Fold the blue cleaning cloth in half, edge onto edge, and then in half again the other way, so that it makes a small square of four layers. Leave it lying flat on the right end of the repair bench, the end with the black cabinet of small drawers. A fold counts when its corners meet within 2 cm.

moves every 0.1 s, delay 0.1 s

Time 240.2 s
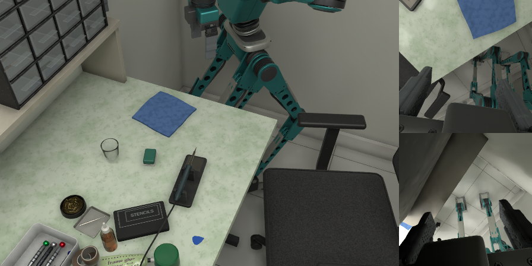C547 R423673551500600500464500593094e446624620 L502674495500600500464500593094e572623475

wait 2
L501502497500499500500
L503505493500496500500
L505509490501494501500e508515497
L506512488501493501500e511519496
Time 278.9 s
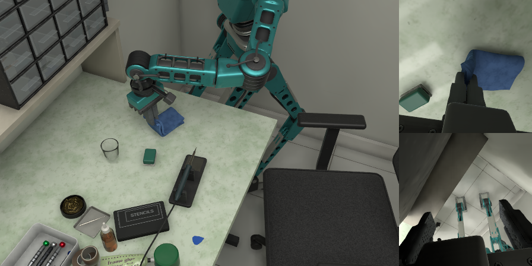C547 R423672551500600500464500593094e446624620 L466725476507600507570490571006e535676471

L521510521495500505500
L511509512497500503500
hold
hold
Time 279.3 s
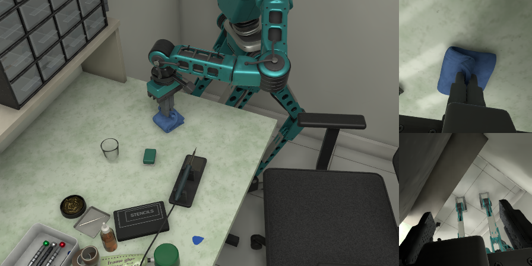C547 R423672551500600500464500593094e446624620 L475728486500600500570500571006e546676469

hold
L500500500
hold
L503503503
L510508510
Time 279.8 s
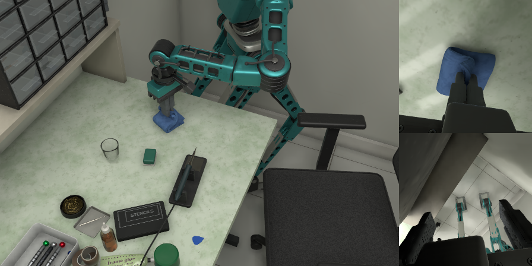C547 R423672551500600500464500593094e446624620 L475728486500600500570500571006e546676469

L511509511
L505505506
L501501502
hold
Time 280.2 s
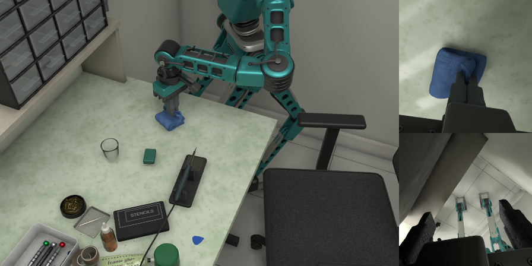C547 R423672551500600500464500593094e446624620 L478731489500600500570500571006e549676469

hold
L500500500500500500526
hold
hold
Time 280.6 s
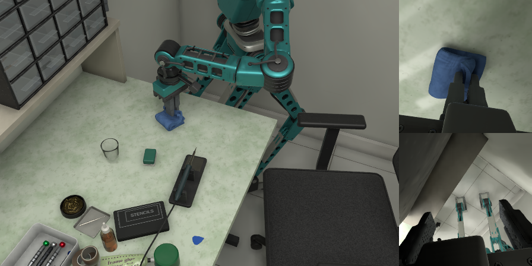C547 R423672551500600500464500593094e446624620 L478731489501600500570499571014e549676469

hold
hold
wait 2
L502496501
L505489504
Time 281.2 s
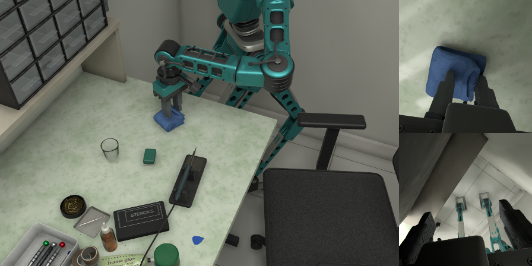C547 R423672551500600500464500593094e446624620 L478731489500600500570500571032e549676469

L506483506
L505480505
L503484503
L501493501
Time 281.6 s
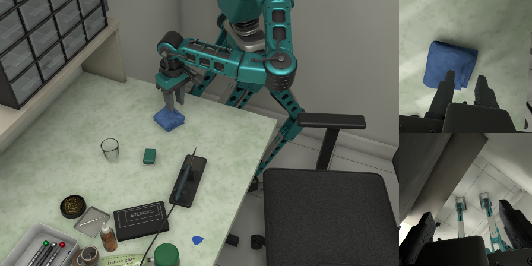C547 R423672551500600500464500593094e446624620 L480724491500600500570500571032e550674468

hold
hold
L498501500
L487507497
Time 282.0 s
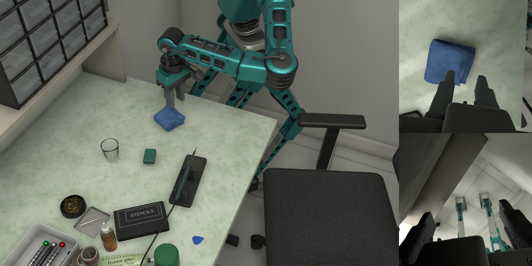C547 R423672551500600500464500593094e446624620 L481722492500600500570500571032e550673468

L477515495
L481520496
L490521498
L497518499
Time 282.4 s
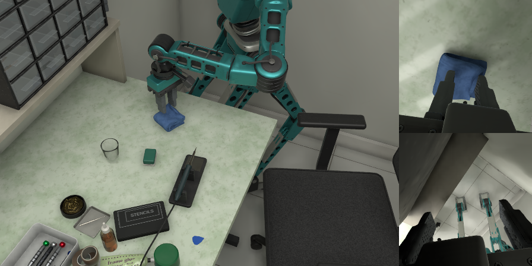C547 R423673551500600500464500593094e446624620 L473729490501600500570499571032e544678470

L500514499
L506508498
L512503495
L526502488500497500500
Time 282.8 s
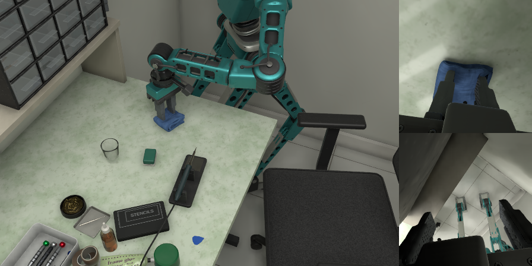C547 R423672551500600500464500593094e446624620 L474734489500600500570500571032e546678470

L539502483500493500500
L544501480500492500500
L544501480500492500500
L544502480500492499500
